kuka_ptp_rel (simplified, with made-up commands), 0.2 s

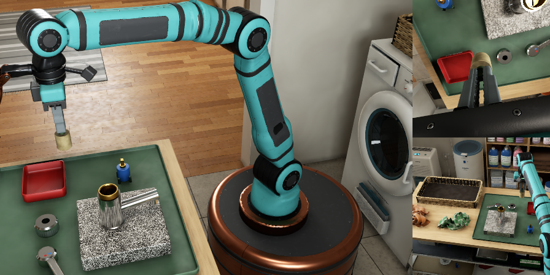R joints -2 14 67 0 98 20, 789 27 1103, 0 0 -100, 31 95 0, 8. Camera 1025 987 1712, -46 -69 -57, -83 55 1

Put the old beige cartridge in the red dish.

PTP_REL {A1 3.23, A2 0.98, A3 0.64, A4 0.01, A5 -1.64, A6 -3.23}
GRIP(0.0)
